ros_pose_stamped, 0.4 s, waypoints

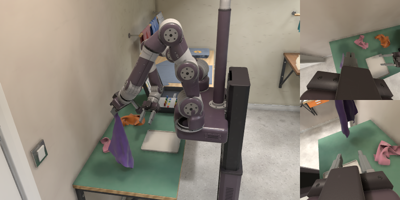R 351 -75 190, 17 80 -57, 98 -21 -1, 51. L 426 178 397, 58 -26 -77, -41 -91 0, 2. Base. Camera -45 1204 1040, 24 -85 -47, -97 -24 -6
right_pose: {position: {x: 0.3515, y: -0.0751, z: 0.1900}, orientation: {x: -0.689, y: -0.557, z: -0.358, w: 0.294}}
right_gripper: {position: 0.0505}
left_pose: {position: {x: 0.4256, y: 0.1778, z: 0.3974}, orientation: {x: 0.920, y: -0.197, z: 0.331, w: 0.073}}
left_gripper: {position: 0.0019}
base: {forward: 0.0000, left: 0.0000, turn_left: 0.000}

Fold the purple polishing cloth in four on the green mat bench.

right_pose: {position: {x: 0.3517, y: -0.0752, z: 0.1896}, orientation: {x: -0.690, y: -0.557, z: -0.358, w: 0.294}}
left_pose: {position: {x: 0.4268, y: 0.1795, z: 0.3965}, orientation: {x: 0.885, y: -0.320, z: 0.316, w: 0.116}}
left_gripper: {position: 0.0052}
base: {forward: -0.0001, left: 0.0000, turn_left: 0.000}
